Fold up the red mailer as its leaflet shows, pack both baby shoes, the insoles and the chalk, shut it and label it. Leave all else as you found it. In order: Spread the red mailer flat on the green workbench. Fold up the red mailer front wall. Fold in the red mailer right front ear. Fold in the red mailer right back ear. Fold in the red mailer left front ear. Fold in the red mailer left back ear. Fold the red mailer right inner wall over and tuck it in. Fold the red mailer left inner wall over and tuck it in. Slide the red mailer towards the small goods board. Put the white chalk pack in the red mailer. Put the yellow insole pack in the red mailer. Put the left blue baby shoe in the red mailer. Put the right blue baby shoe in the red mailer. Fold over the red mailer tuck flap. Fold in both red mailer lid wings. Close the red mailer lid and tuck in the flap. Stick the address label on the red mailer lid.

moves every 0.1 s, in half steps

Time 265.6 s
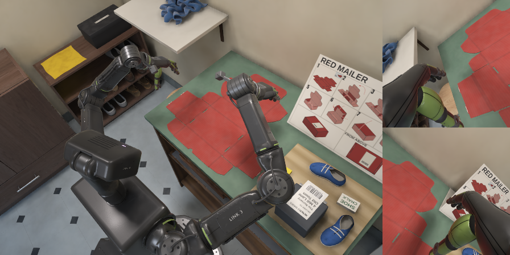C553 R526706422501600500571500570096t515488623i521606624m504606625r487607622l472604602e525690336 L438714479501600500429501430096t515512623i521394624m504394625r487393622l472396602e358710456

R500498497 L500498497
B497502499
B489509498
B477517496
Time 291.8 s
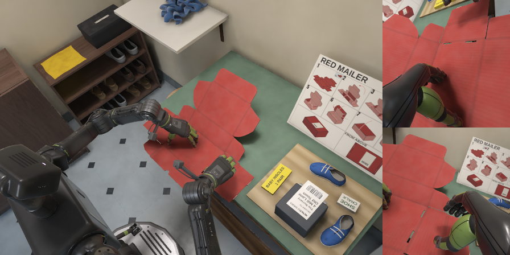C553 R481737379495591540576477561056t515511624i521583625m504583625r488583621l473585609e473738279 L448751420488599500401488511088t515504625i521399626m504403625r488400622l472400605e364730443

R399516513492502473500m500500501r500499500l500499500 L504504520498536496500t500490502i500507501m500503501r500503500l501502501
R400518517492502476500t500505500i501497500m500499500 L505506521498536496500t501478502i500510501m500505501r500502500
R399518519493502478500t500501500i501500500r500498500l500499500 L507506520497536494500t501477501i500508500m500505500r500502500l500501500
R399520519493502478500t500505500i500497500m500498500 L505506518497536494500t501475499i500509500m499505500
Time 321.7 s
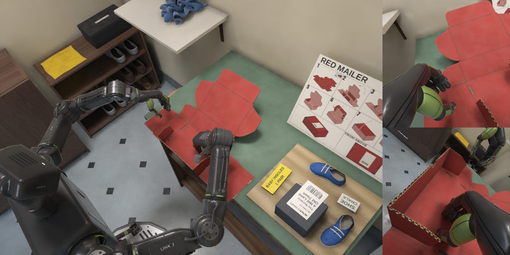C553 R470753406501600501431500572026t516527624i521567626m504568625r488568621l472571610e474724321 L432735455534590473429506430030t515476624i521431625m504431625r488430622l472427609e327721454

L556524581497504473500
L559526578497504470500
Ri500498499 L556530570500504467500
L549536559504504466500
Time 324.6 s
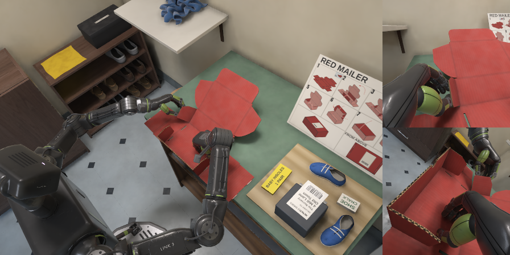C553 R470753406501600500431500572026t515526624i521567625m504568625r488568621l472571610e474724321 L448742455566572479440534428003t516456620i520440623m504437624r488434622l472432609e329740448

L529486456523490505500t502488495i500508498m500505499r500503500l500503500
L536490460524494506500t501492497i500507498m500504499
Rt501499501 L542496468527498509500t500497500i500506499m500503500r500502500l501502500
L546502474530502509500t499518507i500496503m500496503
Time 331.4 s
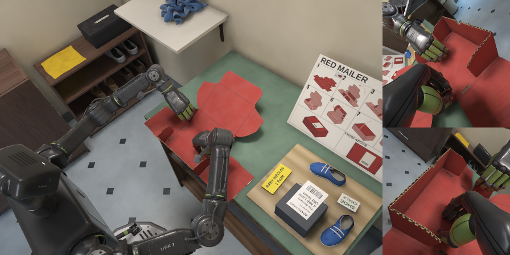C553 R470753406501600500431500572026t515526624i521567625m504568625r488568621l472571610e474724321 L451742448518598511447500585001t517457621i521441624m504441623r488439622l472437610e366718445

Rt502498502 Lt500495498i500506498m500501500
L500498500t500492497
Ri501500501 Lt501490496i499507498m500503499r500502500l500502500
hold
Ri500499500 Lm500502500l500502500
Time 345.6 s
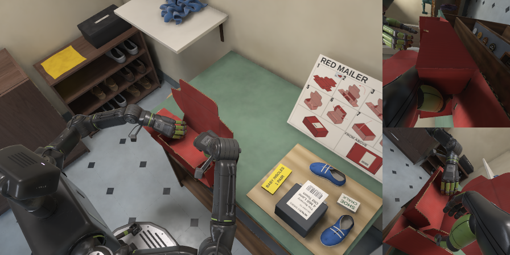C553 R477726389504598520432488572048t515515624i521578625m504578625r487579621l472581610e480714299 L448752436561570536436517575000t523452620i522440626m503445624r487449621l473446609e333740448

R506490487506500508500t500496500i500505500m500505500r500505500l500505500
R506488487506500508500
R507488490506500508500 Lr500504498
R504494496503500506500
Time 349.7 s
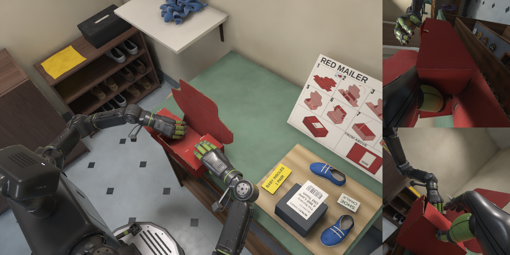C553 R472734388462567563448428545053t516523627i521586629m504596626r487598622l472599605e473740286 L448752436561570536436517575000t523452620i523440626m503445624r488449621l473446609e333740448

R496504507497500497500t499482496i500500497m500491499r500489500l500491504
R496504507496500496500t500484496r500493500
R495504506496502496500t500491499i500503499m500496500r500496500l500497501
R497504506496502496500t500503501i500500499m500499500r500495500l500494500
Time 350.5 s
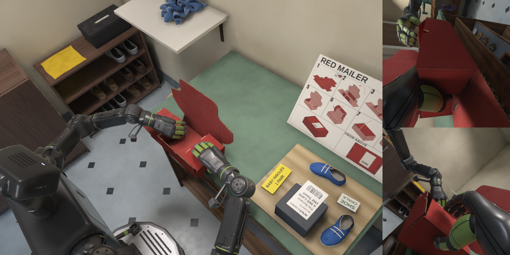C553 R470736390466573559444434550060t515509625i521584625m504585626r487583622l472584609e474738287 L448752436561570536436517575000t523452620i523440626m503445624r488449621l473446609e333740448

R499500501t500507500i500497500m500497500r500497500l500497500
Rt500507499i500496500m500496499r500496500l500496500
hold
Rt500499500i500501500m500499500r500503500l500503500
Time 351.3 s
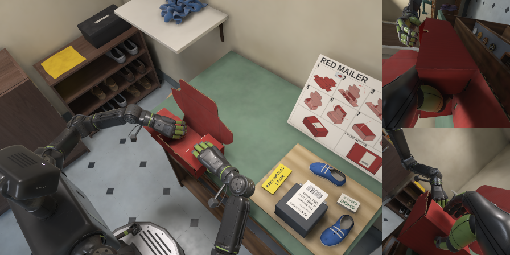C553 R470736390466574559444434550055t515511624i521581625m504581625r487582622l473584609e474738287 L448752436561570536436517575000t523452620i523440626m503445624r488449622l473446609e333740448

hold
R497504506488500489500t501501500i500499500m500499500r500499500l500499500 L500524503497502506500
R495508509476500478500t501507500i500497500r500494500l500494500 L500524503493502507500
R493508510472500477500t501509500i500496500m500498500 L501524501495502506500
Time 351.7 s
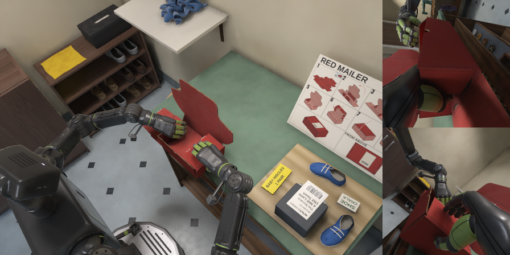C553 R470737391471579554441441554055t515511624i521580625m504581625r487581622l473583609e476735288 L448752436560572535436517575000t523452620i523440626m503446624r488449621l473447609e334740448

R495510512472502477500t500509500r500495500l500495500
R496512510473504476500t500507500i500496500m500497500r500497500l500497500
R498514509473504476500t500506500i500496500m500497500r500496500l500497500e512458519
R499514510473506476500i500496500m500497500l500497500e511458524
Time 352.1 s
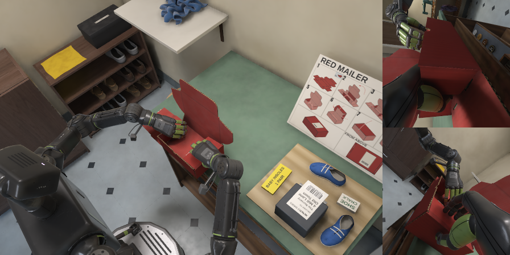C553 R469740392490593534432468566043t515519624i521577625m504578625r487574622l473576609e479726293 L448752436560572534436518575000t523452620i523440626m503446624r488449621l473447609e334740448

R499518510473506476500t500505499i500495499m500497499r500497500l500497500
R499522510472506477500
R500524508474506479500i500497500m500499500
R502524507481504482500t500504499i500497500m500498500r500498500l500498500
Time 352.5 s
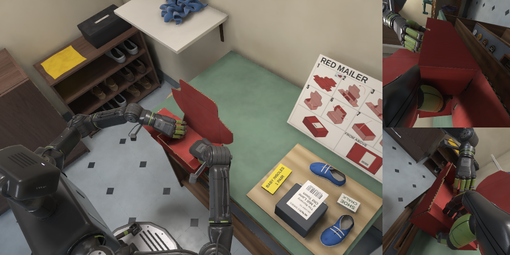C553 R470743393506598517432491573038t515522624i521574625m504575624r487572622l473573609e480720299 L448752436560572534436518575000t523452620i523440626m503446624r488449621l473447609e334740448

R504522501487502488500i500497500
R506518500493502493500t500504500i500496500m500498500r500498500l500498500
R507514498m500498500r500498500l500498500
R507510495t500503500i500496500r500498500
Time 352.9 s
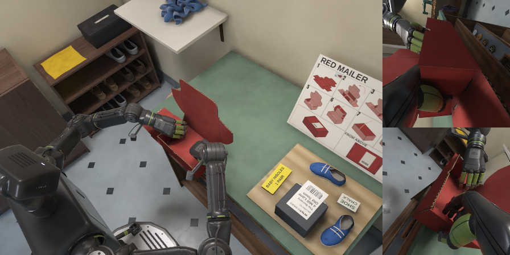C553 R471747393514599508433503574032t515525624i521572625m504573625r487569622l473571609e480719301 L448752436560572534436518575000t523452620i523440626m503446624r488449621l473447609e334740448

R507506495501500499500t500503500i500496500m500498500r500498500l500498500
R506504497t500503500m500498500r500498500l500498500
R504502496503498500500t500503500i500496500m500498500r500498500l500498500
R505502494i500496499m500498500r500497500l500497500
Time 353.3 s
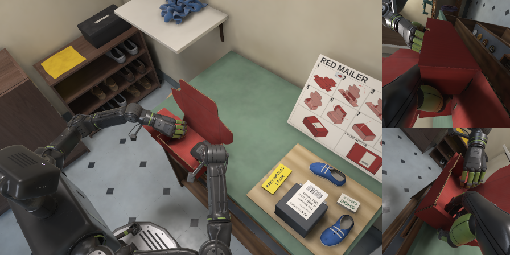C553 R472748392514598510433503574027t515528623i521571625m504570625r487567622l473569609e480719300 L448752436560572534436518575000t523452620i523440626m503446624r488449621l473447609e334740448

R507500495503500500500t500502499i500495499m500497500r500497500
R506500497t500503499i500495499m500497500r500498499l500498500
R504498496503500500500t500504499i499495499r500498499
R505498494503500500500t500504499i499494499m500497499r500497499l500499500
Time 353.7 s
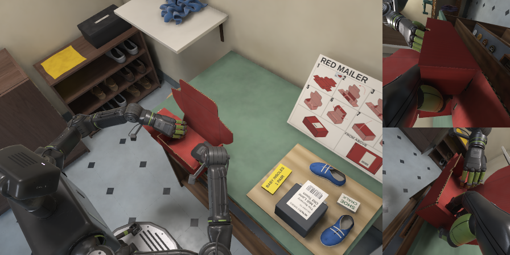C553 R472748392514598511433502574023t516531623i521569625m504569625r487566622l473567609e480720298 L448752436560572534436518575000t523452620i523440626m503446624r488449621l473447609e334740448

R508500494503500500500t500504499i500493499m500497499r500498500
Rt500505499i500492499m500496499l500499500
Ri500491498r501497499 L500524503
Rt501506499i499490498m500494499r501496499l500499500
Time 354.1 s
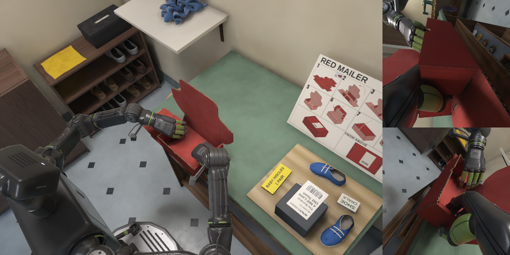C553 R472748391514598513432500574020t516534622i521570626m504569625r487567622l473565609e480720297 L448752436560572534436518575000t523452620i523440626m503445624r488449621l473447609e334740448

Rt501507498i499489497l500498500
Rt501508498i499488497m500493498
Rt501509497
Rt501510497i500487497
Rt501511497r500496499
Rt501512496i500486497m500492498
Rt501513495i499485496r500495498
Rt501514495m501492497
Rt501515495i499484496
R507500495t502516494m501491497
R507494495t502517493i500483495
R507490495
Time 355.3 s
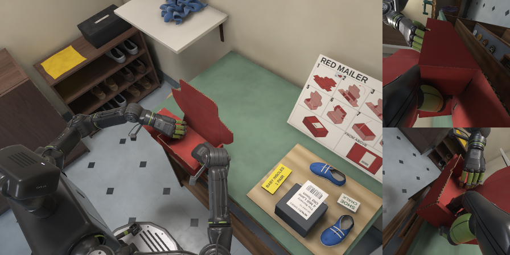C553 R472748391514598513432500573018t516535622i521569626m504568626r487566622l473564609e480720297 L448752436560572534436518575000t523452620i523440626m503445624r488449621l473447609e334740448

R504490496t502519492i500482494m500490496
R504492496
Rt502521491i499481494
hold
Rt502522490i499480493m500489496
Rt502523489i499479493
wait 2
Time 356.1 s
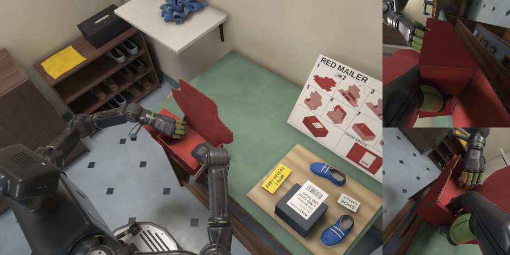C553 R473747391514598513432500574018t516536622i522569626m504568625r487566621l473564609e480720298 L448751436561572533437519575000t523452620i523440626m503446624r488449621l473447609e334740448

R507494495506500505500
R508494494512498511500
R508496494516498512500
R508496494516498512500
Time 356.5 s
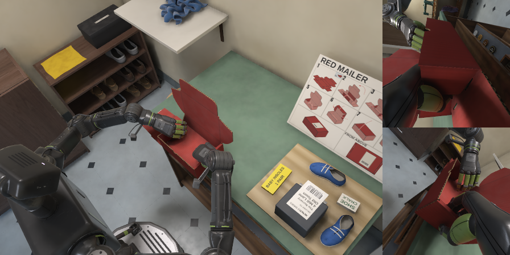C553 R473748391508598520431491572017t516536622i522569626m504568625r487566622l473564609e479723295 L448751436561572533437519575000t523452620i523440626m503445624r488449621l473447609e334740448

R508494494515498513500
R508494494513498512500l500498500
R507494495510498507500
hold
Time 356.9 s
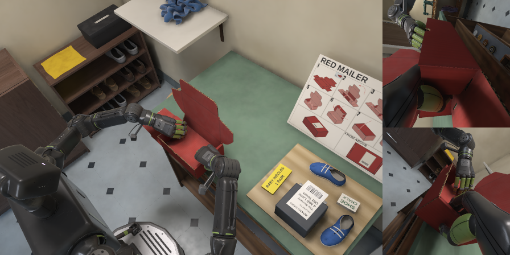C553 R473748391500596528430480569016t516537621i522569626m504568625r487567622l473564610e479726292 L448752436561572533436519575000t523452620i523440626m503445624r488449621l473447609e334740448

hold
R506492497501502501500
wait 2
R500500500500500500500
Rt502521491i499478493m501488496r501494498l501498499
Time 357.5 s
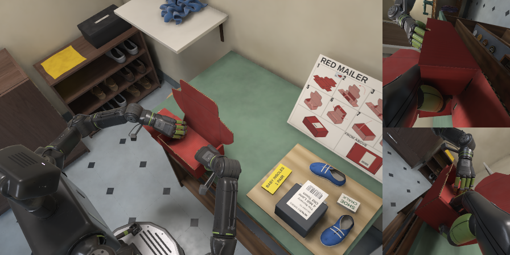C553 R473748391500596528430480569016t516536622i522568626m504567625r487566621l473564609e479726292 L448752436560572533436518575000t523452620i523440626m503445624r488449621l473447609e334740448

hold
hold
R500500500500500500500
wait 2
Ri498480493m500490496r500496499
hold
R503496500
R504492498500502500500
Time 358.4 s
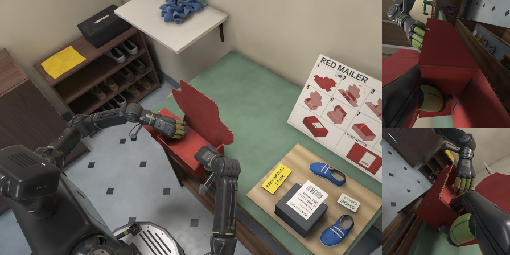C553 R473748391500596528430480568016t516536622i521568626m504567625r487565621l473563609e479726293 L448752436560572534436518575000t523452620i523440626m503445624r488449621l473447609e334740448

R504492498500504500500
R503494500t501521491i499481493 L499524504
R503494500500502497500t501518493i499482494m501491496
R501494501t500513495i500488496m501494497r500497499l500499500
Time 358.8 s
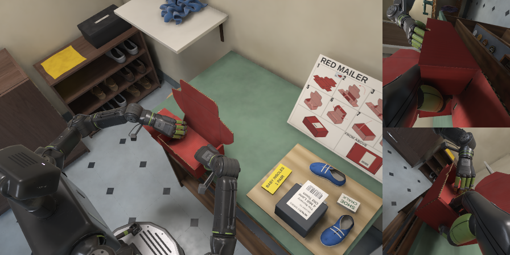C553 R473748391501596527431481570016t516536622i520567625m504567625r487566621l473563609e479726293 L448752436560572534436518575000t523452620i523440626m503445624r488449621l473447609e334740448

R501496501499502499500t500504499i500497499m500498499r500499500l501500500
R501496501499502499500t500499500i500502500m499502500r500502500l500502500
R501496501499502499500t500498500i500503500m499503500r500503500l500503500
R500498503499502499500t500499500i500501500m500501500r500501500
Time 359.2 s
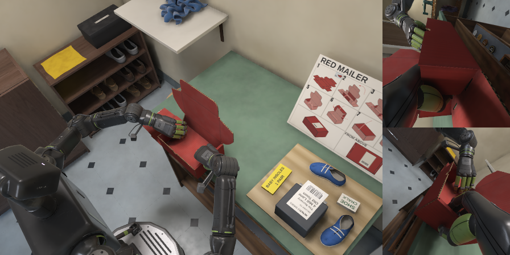C553 R473748391503597525431483571021t516534622i520570626m504569625r487567622l473565609e479725293 L448752436560572534436518575000t523452620i523440626m503445624r488449621l473447609e334740448

R497500503497500497500t500498500i500502500m500502500r500503500l500503500
R496504504493502493500t500493501i500504500m500504500r500505500l500508500
R495510506485504489500t499490501m500504500
R496514507477504484500t499490502i501503500m500504500l499507500
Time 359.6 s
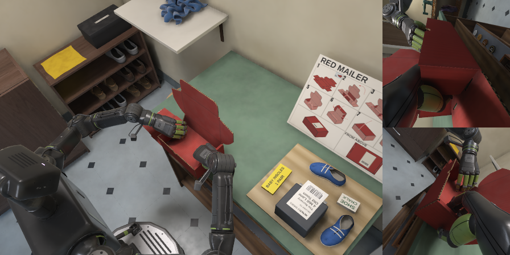C553 R473749391508598519432491572031t516528623i521575626m504574626r487572622l473572609e479724295 L448752436560572534436518575000t523452620i523440626m503445624r488449621l473447609e334740448

R496518507471506481500m501502500
R496518507474506481500t500500501i500499500m501500500r500496500l499497500
R499510504485504489500t501509499i500494499m500496499
R501502499t501518496i499490498m500494498
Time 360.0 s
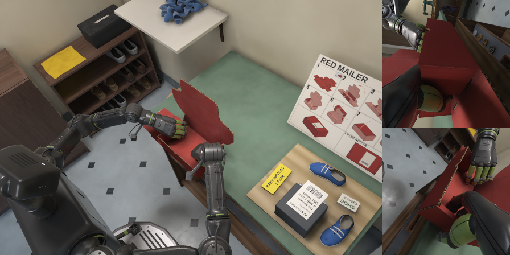C553 R472752392520598502435512575035t515525624i521575625m504575625r487571622l472572609e479720303 L448752436560572534436518575000t523452620i523440626m503445624r488449621l473447609e334740448

R503500497501500501500t502526492i499486497m500492498r500496499
R503500497503498503500t502521492i499486497m500493498
R503498497503498503500t503525489i500482496m500491498r501494499
R503498497503500503500
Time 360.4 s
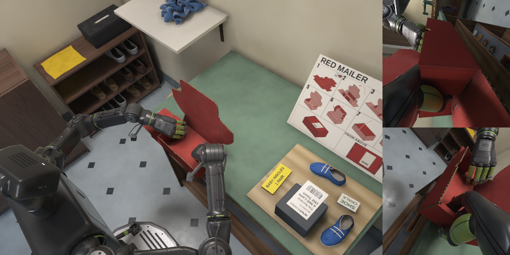C553 R472752392518598503434510574024t516533622i521573625m504572625r487570622l472571609e479720302 L448752436560572534436518575000t523452620i523440626m503445624r488449621l473447609e334740448

R504498498506500505500t503526489i500480495m500489497l500498500
R506496497509498508500m500489497l500497500
R506496497512498511500t502526489i499480495m500489497r500494498l500497500
R503494497512498511500m501490497r500494498l500497500
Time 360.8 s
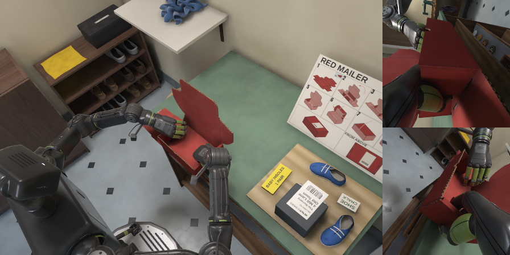C553 R473752391513599509433502574016t516537622i521568625m504568624r488567621l472568609e479722299 L448752436560572534436518575000t523452620i523440626m503446624r488449621l473447609e334740448

R503494497510498509500
R503494500512498508500t502523490i499484495m501491498l500497500
R503496500513498509500m500492498r500496499
R501496499510498509500t502522490i500485495m500492498l500498500
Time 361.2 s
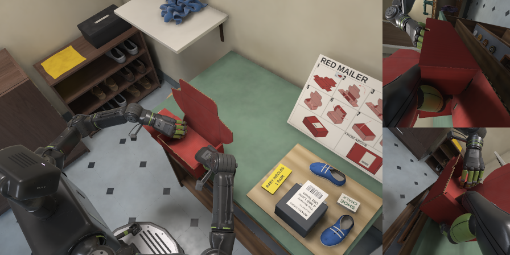C553 R474752390507598517432492573007t516541621i520563624m505564624r488564620l472566609e479725295 L448751436561572533436519575000t523452620i523440626m503446624r488449621l473447609e334740448

R499496501506500505500i500486495r500497500l500497500
R499496504503500503500t502520491m500493498r500497500 Lm501507497r500501499
Rt502521490i499486495r500496499
Rm500493497l501498500
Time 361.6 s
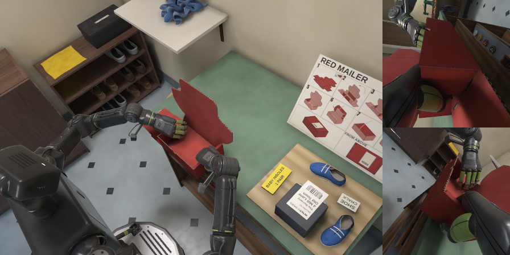C553 R474752390503598521432487572003t516543621i520561624m504561624r487562621l472564609e479726294 L448751436561572533436519575000t523452620i523440626m503446624r487449621l473447609e334740448

Rt502522490m500492497r501496499 Li497521491r501503499
Ri500486495
hold
hold
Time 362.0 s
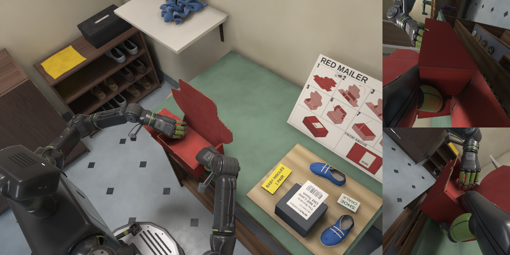C553 R474751390503598521431487572003t516542622i521561624m504561625r488562621l472563609e479726294 L448752436560573533436518575000t521452620i519440626m503445625r488449622l472447609e334740448

R496500504493502493500
R493502507488504486500
R493502507486504482500e505476515
R492502506486504482500
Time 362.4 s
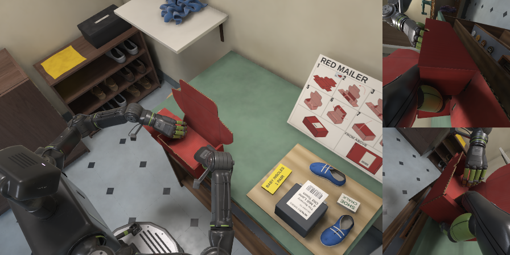C553 R474752390511598513432498573004t516542622i521560624m504561625r488561621l473562609e479723296 L448752436559573533436517575000t520452620i519440626m503445625r488449622l472447609e334740448

R490502508485506484500
R493504507485504484500t501523488i500487495r500497499l500499500
R495504506491502489500
hold
